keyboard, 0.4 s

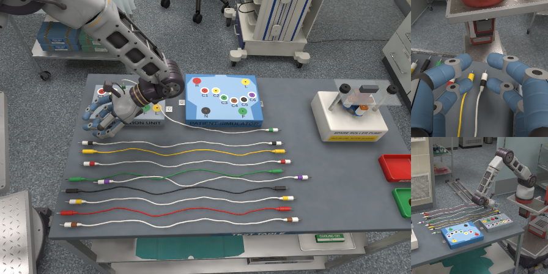R -262 674 465, -83 50 -27, -27 7 96, 18, tips 18 -17 146, 18 17 146, -18 17 147, -18 -17 147. Base. Camera 767, 6 84 55, 100 -8 0

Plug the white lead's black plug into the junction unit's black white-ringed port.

> a3 f48 s6 i2 e1 j8
